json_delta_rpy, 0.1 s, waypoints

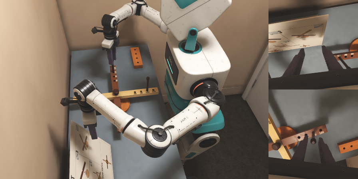R 396 -284 195, 0 0 -100, -48 -88 0, 34. L 522 200 240, 0 0 -100, -2 -100 0, 56. Base. Camera 439 789 1143, -10 -66 -75, -99 16 0

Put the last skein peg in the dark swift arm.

{"right": {"position": {"x": -4.8, "y": 0.8, "z": 33.7}, "rotation": {"roll": 0.3, "pitch": -0.1, "yaw": -0.1}, "grip": 0.33}, "left": {"position": {"x": -0.4, "y": -0.2, "z": 0.0}, "rotation": {"roll": -0.2, "pitch": 0.0, "yaw": 0.0}}, "base": {"forward": -0.7, "left": 0.0, "turn_left": 0.0}}
